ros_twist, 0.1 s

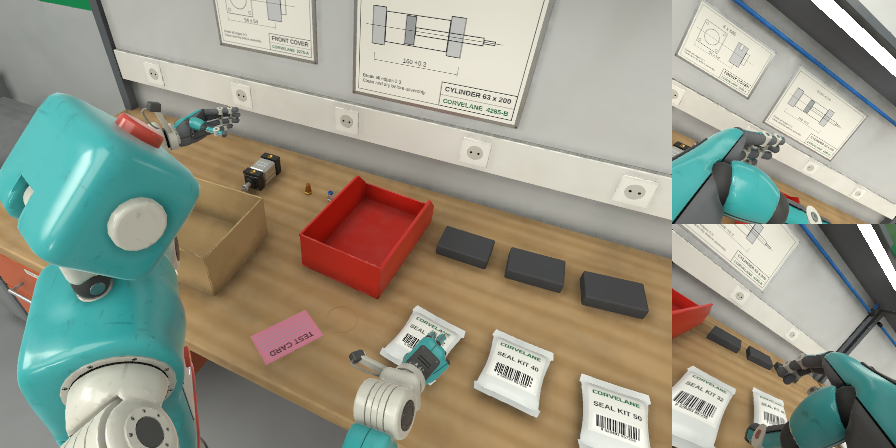R 415 -40 172, 32 47 -82, 83 28 49, 44, tips 10 4 82, 15 58 83, 4 58 83, -7 27 44, -14 26 39. L 209 354 391, 92 -39 -1, -39 -92 -1, 63, tips 10 8 81, 14 -69 82, 3 -70 83, -8 -70 80, -19 -69 68. Camera 175 -374 777, 22 72 -66, 95 -30 -1

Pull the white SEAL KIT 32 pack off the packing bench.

right_twist: {linear: {x: -0.054, y: 0.059, z: -0.221}, angular: {x: -0.41, y: -0.38, z: 0.42}}
right_gripper: {position: 0.044}
right_thumb: {thumb_x: 0.000, thumb_y: 0.000, thumb_z: 0.000}
right_index: {index_x: 0.000, index_y: 0.000, index_z: 0.000}
right_middle: {middle_x: 0.000, middle_y: 0.000, middle_z: 0.000}
right_ring: {ring_x: 0.000, ring_y: 0.000, ring_z: 0.000}
right_little: {little_x: 0.000, little_y: 0.000, little_z: 0.000}
left_twist: {linear: {x: -0.002, y: 0.003, z: 0.000}, angular: {x: 0.00, y: 0.00, z: 0.00}}
left_gripper: {position: 0.063}
left_thumb: {thumb_x: 0.000, thumb_y: 0.000, thumb_z: 0.000}
left_index: {index_x: 0.000, index_y: 0.000, index_z: 0.000}
left_middle: {middle_x: 0.000, middle_y: 0.000, middle_z: 0.000}
left_ring: {ring_x: 0.000, ring_y: 0.000, ring_z: 0.000}
left_little: {little_x: 0.000, little_y: 0.000, little_z: 0.000}
